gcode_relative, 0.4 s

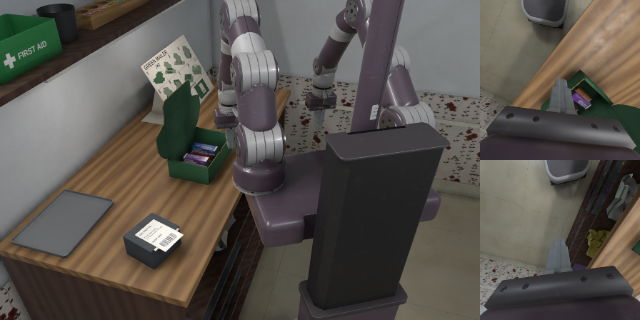R 456 -133 173, 0 0 -100, 1 100 0, 0. L 412 193 171, 0 0 -100, 0 100 0, 0. Base. Camera -717 405 908, 80 -17 -57, -21 -98 -1

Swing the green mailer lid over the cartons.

T1 G91 G1 X0.2 Y-0.4 Z-0.2 A0.0 B0.0 C0.0 S0.5
T2 G91 G1 X-0.1 Y-0.6 Z0.1
M100 (base) 43.4 -64.5 12.9
